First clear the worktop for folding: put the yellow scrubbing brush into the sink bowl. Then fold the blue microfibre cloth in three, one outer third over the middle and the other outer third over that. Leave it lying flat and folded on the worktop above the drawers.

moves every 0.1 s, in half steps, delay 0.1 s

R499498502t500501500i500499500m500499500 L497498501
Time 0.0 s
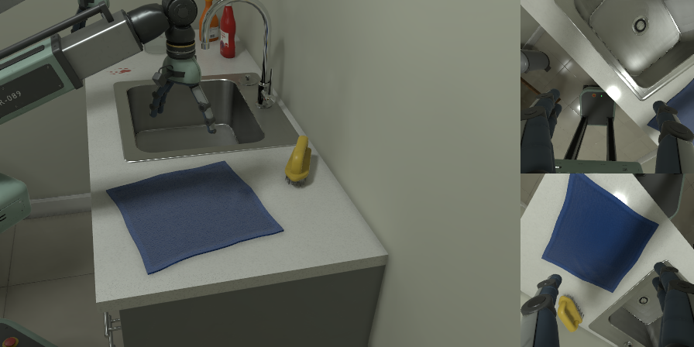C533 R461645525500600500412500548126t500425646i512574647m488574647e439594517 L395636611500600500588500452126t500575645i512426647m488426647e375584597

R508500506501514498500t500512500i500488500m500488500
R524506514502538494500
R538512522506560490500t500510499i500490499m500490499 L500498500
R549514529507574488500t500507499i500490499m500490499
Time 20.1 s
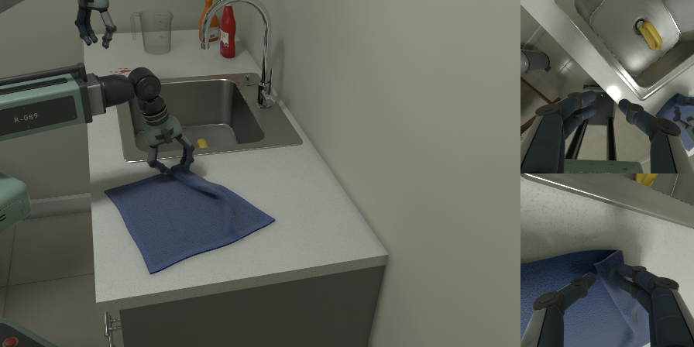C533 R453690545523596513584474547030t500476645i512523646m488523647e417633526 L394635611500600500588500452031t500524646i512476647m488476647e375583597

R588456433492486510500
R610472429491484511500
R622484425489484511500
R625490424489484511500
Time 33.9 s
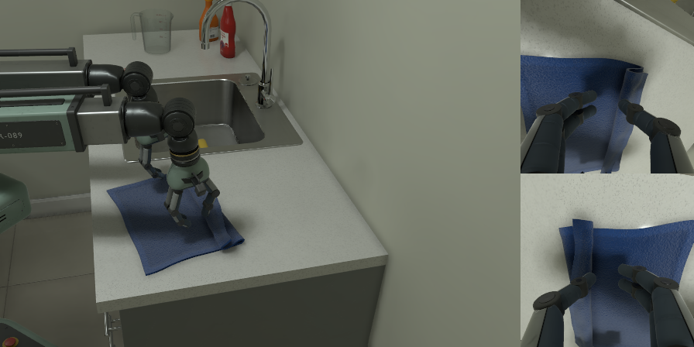C533 R472687494511599506414512450031t500475645i512523646m488523647e439628488 L452686536523597507583476550030t500525646i512477646m488477646e411628530

R591504594 L607500549507502457500
R585516576 L589512548506502459500
R560532549 L555528536
R528542522 L522538515502500486500
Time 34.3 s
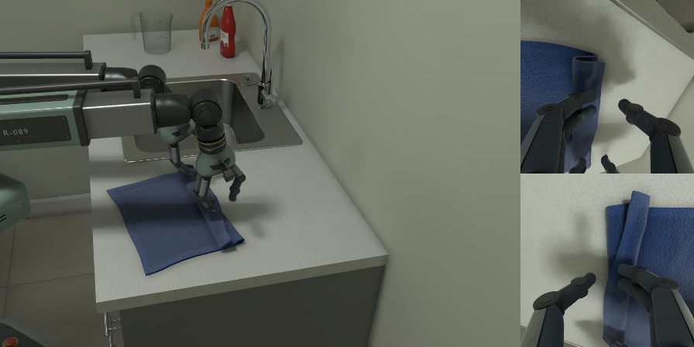C533 R487689509514599508415516450031t500475645i512523646m488523647e454629500 L470687544544589510576456548030t500525646i512477646m488477646e418633536

R488534497 L487532495499500502500
R461518479501500498500 L463522480499500513500
R442506467 L446510469500500522500
R434500462 L439504464498500525500
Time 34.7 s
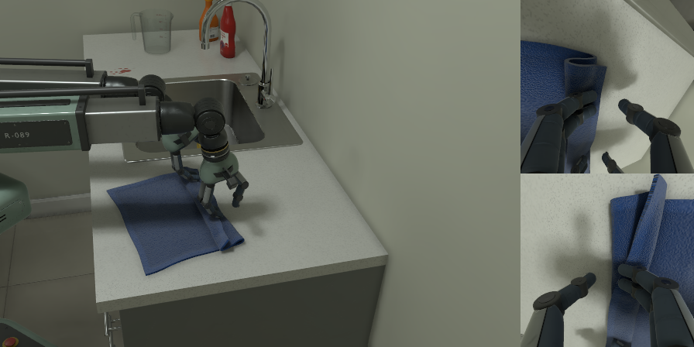C533 R485693508515599508415517450031t500475645i512523646m488523646e453633500 L468691543543590510577458548030t500525646i512477646m488477646e417636535

R430498460 L436502461497498527500
R430498460 L435502462497498529500
R429496462 L435504462499498530500
R430490460 L435502462499498530500
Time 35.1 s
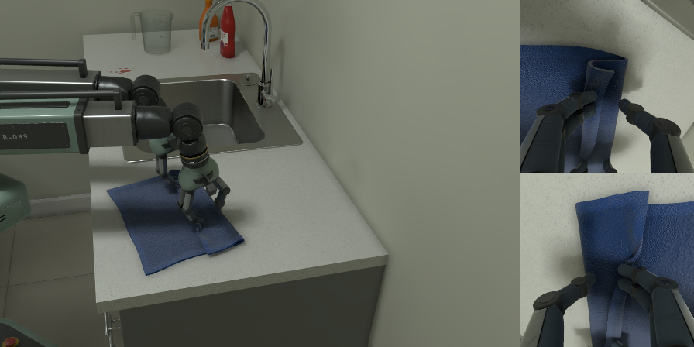C533 R475693502515598509415517450031t500475645i512523646m488523646e442633495 L458692537530595510582470549030t500525646i512477646m488477646e415634531

R425478452499500502500 L434494460498500525500
R423466440498500504500 L429484462498500521500
R428470414494502508500 L413474464495498517500
R435480391491502516500 L394472469492498518500
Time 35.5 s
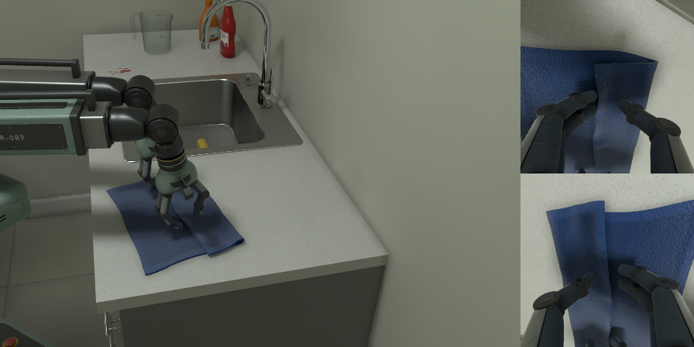C533 R464690494514599508415517450031t500475645i512523646m488523646e431631489 L448692531517598509585481550030t500525646i512477646m488477646e413632526

R442492374488502519500 L378480480489496521500
R448498370489502521500 L372490490486496524500
R455500384488502519500 L382498497486496522500
R463500407490502518500 L403500499488498519500
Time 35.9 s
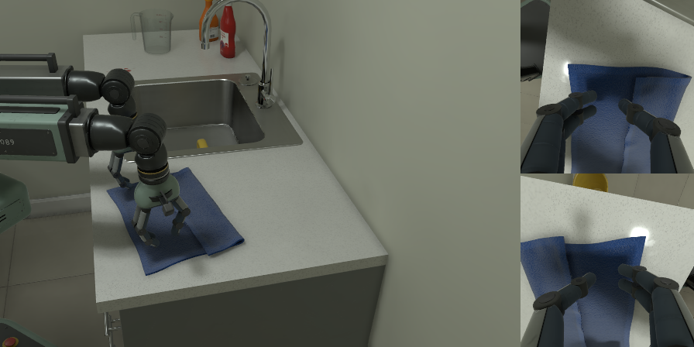C533 R455689474505600503413506450031t500475645i512523646m488523646e427629477 L429689527506600504585493552030t500525646i512477646m488477646e402629525

R475500440493502512500 L437500500
hold
L487498501498500504500
hold
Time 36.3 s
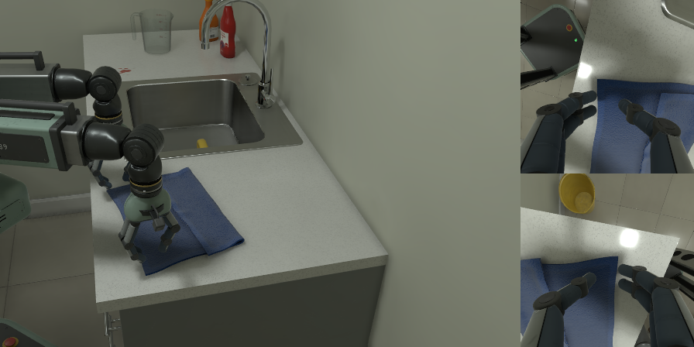C533 R451689464499600500413499451031t500475645i512523646m488523646e427630469 L419689527500600500585500553030t500525646i512477646m488477646e394629527

hold
hold
R501514509 L506514507
R504528517 L512530512
R504536517 L512538514
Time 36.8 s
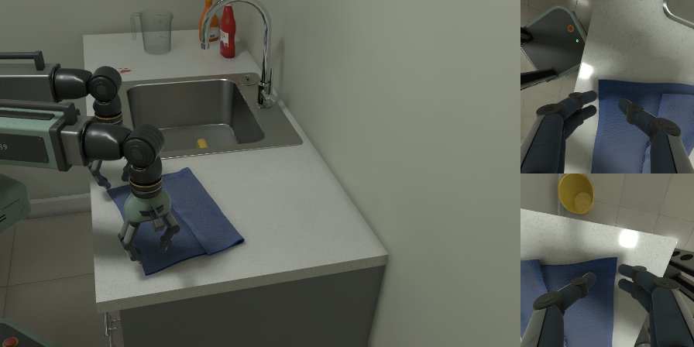C533 R451690464499600499413498451031t500475645i512523646m488523646e427630469 L419689527499600500585501553030t500525646i512477646m488477646e395629527

R504532512 L507536509
R500530506 L502532505
R499526502 L499526502
R499518502 L499520502
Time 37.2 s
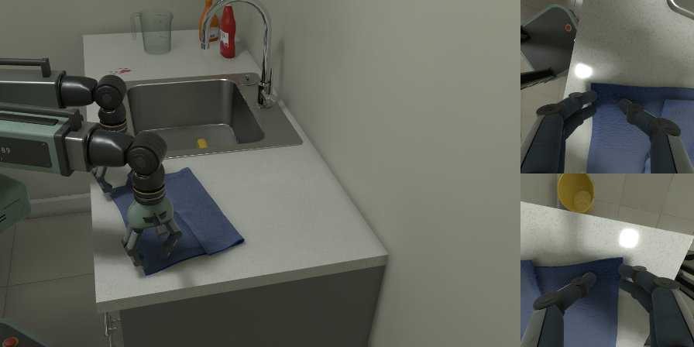C533 R452695466498600499413498451031t500475645i512523646m488523646e428634471 L421695528499600500585501553030t500525646i512477646m488477646e396634528

hold
R499504502498502499500 Lt500499500
hold
Li500499500m500499500
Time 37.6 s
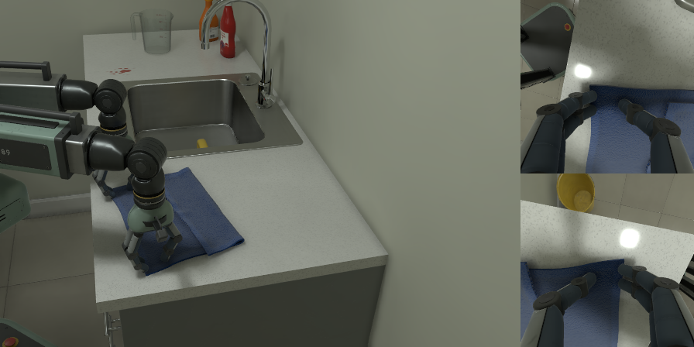C533 R452697466499600499413499451030t500476645i512523646m488523646e428636471 L421697528499600500585501553030t500524646i512477646m488477646e397636528

R497502501500500500500
Rt500500501 L499502502
Ri500500501 L499490502499502502500
L499478502
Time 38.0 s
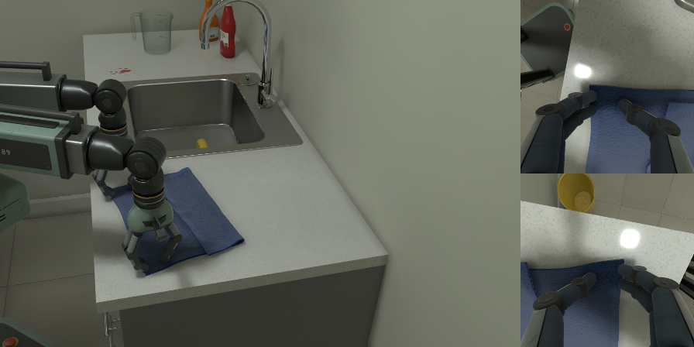C533 R452697466499600499412499452030t500476645i512523646m488523646e427636471 L421697528499600500585501553030t500524646i512477646m488477646e396636528

L505480504499506502500
L508492506500508500500
R499504502m500500501 L508508506500508500500
L505518504
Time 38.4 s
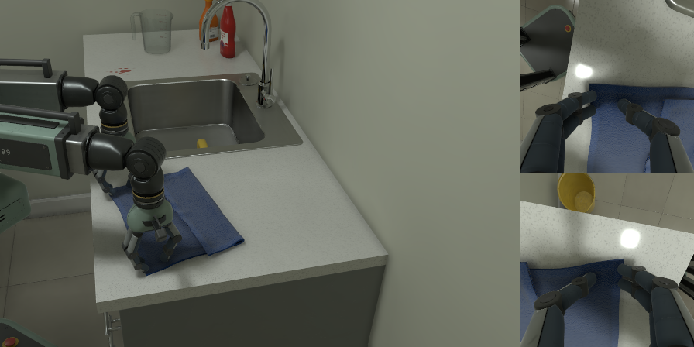C533 R452697466500600499412499452030t500476646i512523647m488523646e427636471 L422695528499600499586501551030t500524646i512477646m488477646e397634528

L501516503
hold
L502504501t500501500
hold
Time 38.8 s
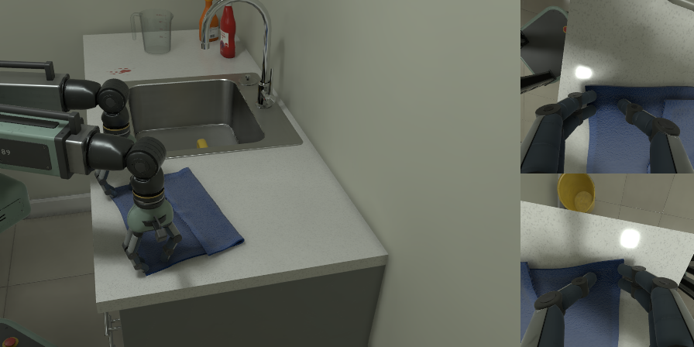C533 R452697466500600499412499452030t500476646i512523647m488523647e427636471 L422697529499600500587501549030t500523645i512477646m488477646e398636528

Lm500500501
Li500501501
Rt500506500i500494500m500494500 Lt500496500i500504500m500505500
L501504503t500495500i500505500m500506500
R501504503t500506500i500494500m500494500 L503504503i500505500m500506500
R505504504t500506500i500494500m500494500 L505504504t500495500i500505500m500505500
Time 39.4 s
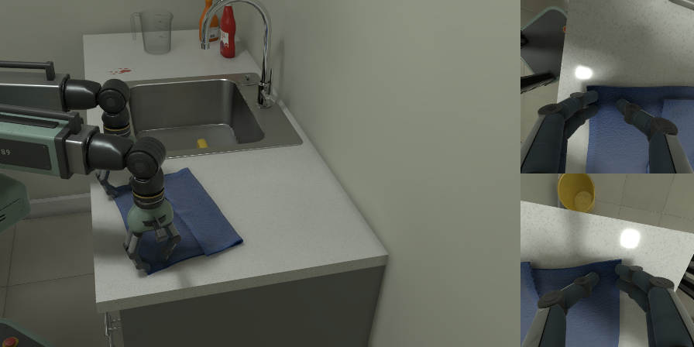C533 R452697466499600499412499452020t500481646i512518647m488518647e427636471 L423697529499600500587501549021t500520645i512481646m488481647e398636528

R507504505499500502500t500505500i500494500m500494500 L507504505t500495500i500504500m500505500
R507504505t500505500i500494500m500494500 L507504505t500495500i500504500m500505500
R507504505t500505500i500494500m500494500 L507504505t500495500i500504500m500505500
R505504504t500505500i500494500m500494500 L507504505t500496500i500504500m500505500
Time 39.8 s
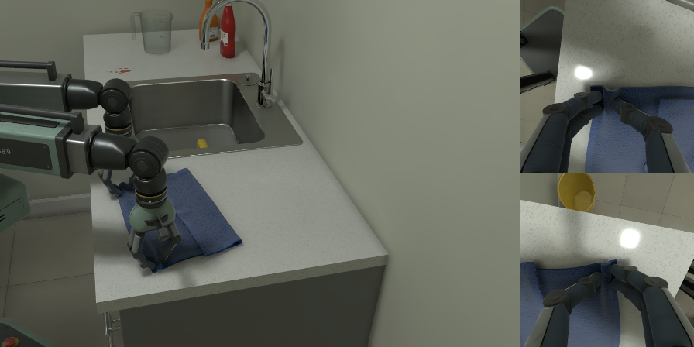C533 R453697467499600499412499452009t500486646i512512647m488512647e428636471 L423697529499600500587501549012t500515645i512485646m488486647e399636529

R507504505t500505500i500494500m500494500 L507504505t500496500i500504501m500505500
R507504505t500500499i500494499m500493499 L507504505t500496500i500504501m500505500
R507506505i500493499m500493499 L507504505499500502500t500496500i500504500m500505500
R508506506i500493499m500498499 L508504506t500495500i500505500m500505500
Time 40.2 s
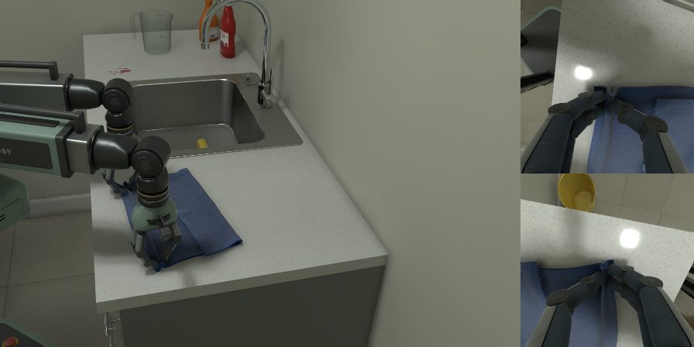C533 R453697467499600499412498452004t500487646i512508647m488508648e429636472 L424697530499600500587501549003t500511646i512489647m488491647e400636529

R508504506i500493499 L508504508t500495500i500505500m500506500
R508504506t500501500i500498499m500497499 L508504508t500497500i500505500m500501499
R508504506t500511496i500491496m500489496 L508506508t500499499i500504499
Rt500520490i500484491m500482491 Lt500488494i500509496m500511495
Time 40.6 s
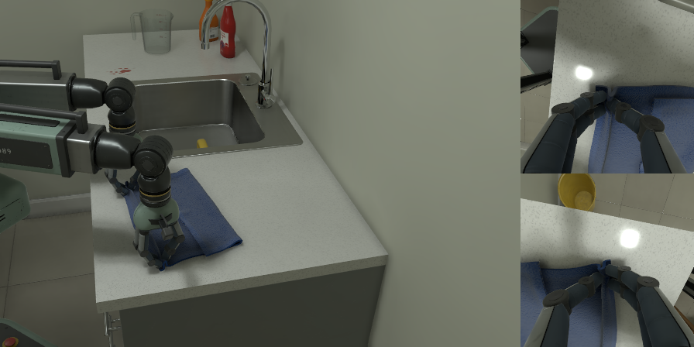C533 R454697468499600499412498452003t500486645i512505647m488507647e430636472 L425697530498600499587502549001t500509647i512491648m488491648e402636530

R505504504t500526485i500479488m500478488 Lt500478489i500517492m500520492
Rt500525486 Lt500472483i500522488m500525488
hold
hold
R508478506499500502500 L505482504498500499500
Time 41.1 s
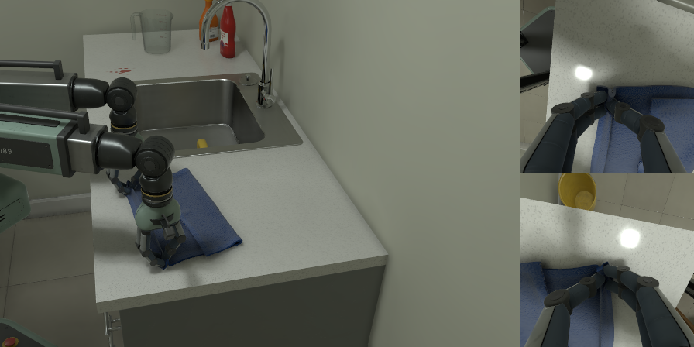C533 R455697468499600499412498452000t500488644i512503646m488504645e431636472 L426697530498600499587502549000t500508646i512492646m488493647e402636530

R517454511498500504500 L511460509499500497500
R529428519495500507500 L522434515498500495500
R541416526494500508500m500481490 L530418521498500495500
R557418535493500512500 L544418529497500492500
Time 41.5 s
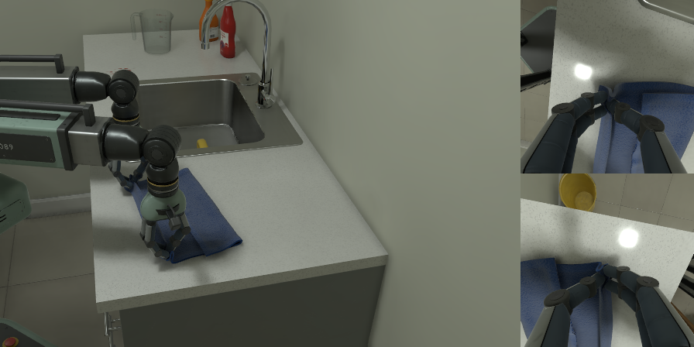C533 R458691470497600498413496452000t500488644i512503646m488503645e434632473 L428691532499600498587501549000t500508646i512492646m488493647e403632531

R571432542491500516500 L556430536496500490500
R583460550490500520500 L569458544494500484500
R590488555486500522500 L576488547492500482500
R588518554488500523500 L573522548494500482500
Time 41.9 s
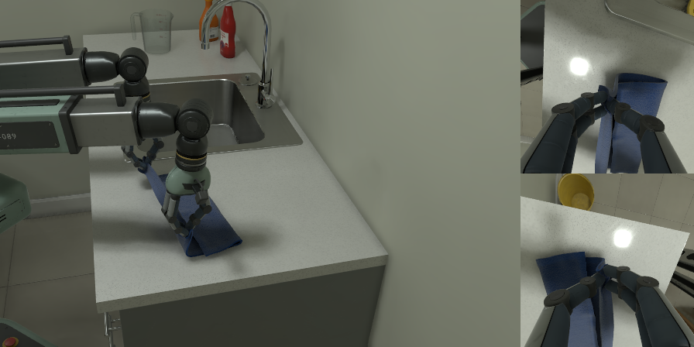C533 R469681476488599493413486452000t500488644i512503646m488503645e448624480 L437682537505600496587498548000t500508646i512492646m488493647e408623536

R581542549490502520500 L567546543495500485500
R566554538492502514500 L552556532496500488500i500521489
R547552528494500510500 L536554523
R527538518 L520536515498500495500
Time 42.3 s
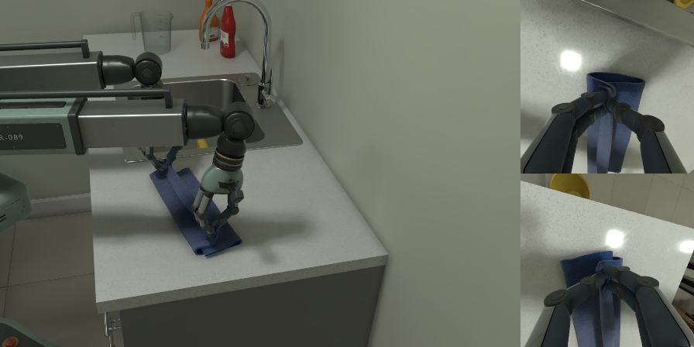C533 R481687483478597488415474454000t500488644i512503646m488504646e468628488 L448688543512599493587493549000t500508646i512492646m488493647e415627543

L508520508
hold
hold
hold
